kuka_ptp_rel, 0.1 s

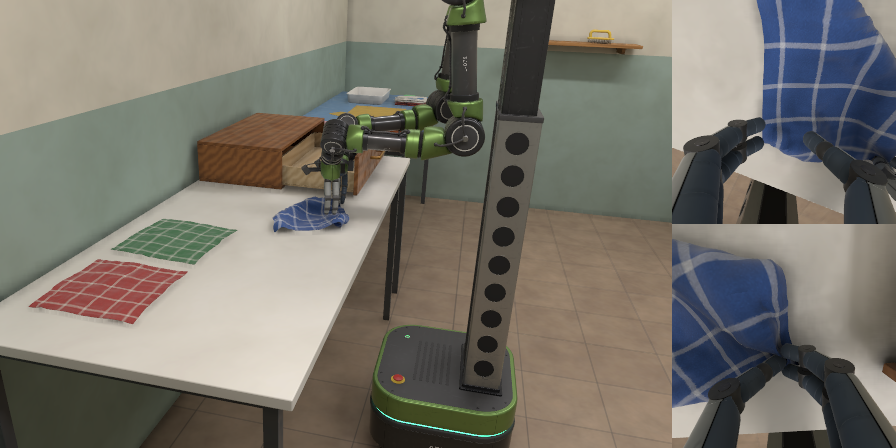R joints -26 -2 88 38 -70 108, 404 11 30, 0 0 -100, 0 -100 0, 0, tips 0 -7 145, 12 6 146, -12 4 146. L joints 4 -14 106 38 -80 104, 395 179 67, 1 1 -100, 36 -93 -1, 42, tips 0 30 146, 12 -29 147, -12 -29 147. Torso joints 751. Base. Camera 23 1727 642, 20 -91 -37, -97 -23 3

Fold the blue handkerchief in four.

L: GRIP(41.3)
